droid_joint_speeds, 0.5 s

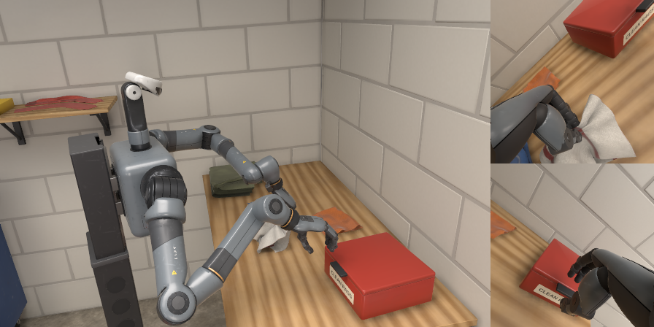R joints -19 43 8 141 16 -74 40, 465 -385 170, 25 -8 -97, 92 -28 26, 40, tips 17 19 123, 26 75 125, 6 75 125, -15 75 121. L joints 79 32 -82 104 63 -74 72, 500 -88 98, -30 11 -95, -89 33 32, 0, tips 15 -25 122, 23 -41 121, 6 -43 122, -13 -47 121. Torso joints 639. Base. Camera -120 -1192 844, 38 85 -37, 90 -43 -6

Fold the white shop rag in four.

[0.00, 0.00, 0.00, 0.00, 0.00, 0.00, 0.00, 0.58, 0.000, 0.000, 0.000, 0.000, 0.000, 0.000, 0.000, 0.000, 0.000, 0.000, 0.000, 0.000, -0.02, -0.14, -0.02, -0.31, 0.05, 0.08, -0.16, 1.00, 0.000, 0.000, 0.000, 0.000, 0.000, 0.000, 0.000, 0.000, 0.000, 0.000, 0.000, 0.000, 0.000, 0.000, 0.000, 0.000]
